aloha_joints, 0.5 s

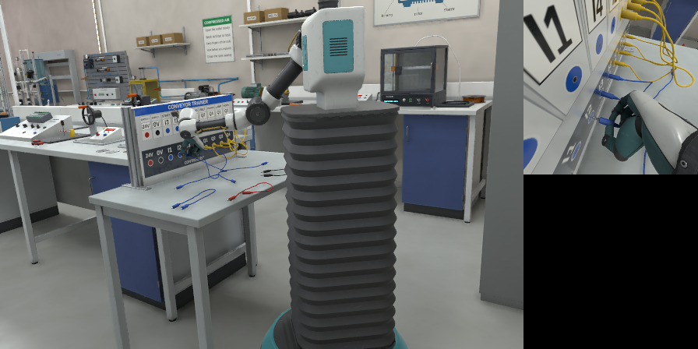R joints 35 15 49 -22 -80 138, 541 -495 866, 48 -15 -87, -64 -74 -22, 1, tips 18 34 106, 19 56 107, 6 45 63, -10 43 56, -22 42 50. Torso joints 432. Base. Camera 321 1454 1256, -6 -97 -25, -100 7 -6
[0.603, 0.263, 0.853, -0.386, -1.392, 2.405, 0.01, 0.018, 0.034, 0.106, 0.019, 0.056, 0.107, 0.006, 0.045, 0.063, -0.010, 0.043, 0.056, -0.022, 0.042, 0.050, 0.432, 0.000, 0.000, 0.000]

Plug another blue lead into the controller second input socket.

[0.624, 0.266, 0.817, -0.389, -1.375, 2.406, 0.00, 0.019, 0.039, 0.104, 0.020, 0.051, 0.105, 0.007, 0.045, 0.063, -0.010, 0.043, 0.056, -0.022, 0.042, 0.050, 0.432, 0.000, 0.000, 0.000]
